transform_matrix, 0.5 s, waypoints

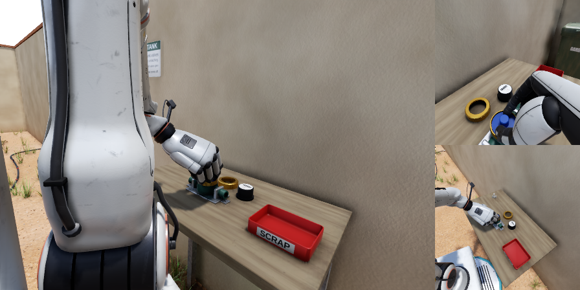R 410 264 851, 49 25 -83, 46 -89 0, 11, tips 22 43 176, 22 89 178, 9 62 104, -14 57 93, -30 55 84. Camera 6 -232 1099, 65 73 -22, 76 -65 6
matrix: 0.741 0.455 0.493 0.410 0.381 -0.890 0.250 0.264 0.553 0.002 -0.833 0.851; gripper: 0.011; thumb: 0.022 0.043 0.176; index: 0.022 0.089 0.178; middle: 0.009 0.062 0.104; ring: -0.014 0.057 0.093; little: -0.030 0.055 0.084

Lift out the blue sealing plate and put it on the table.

matrix: 0.743 0.455 0.491 0.410 0.381 -0.890 0.249 0.264 0.551 0.003 -0.835 0.852; gripper: 0.000; thumb: 0.022 0.052 0.174; index: 0.023 0.079 0.175; middle: 0.008 0.062 0.097; ring: -0.014 0.058 0.085; little: -0.029 0.057 0.078
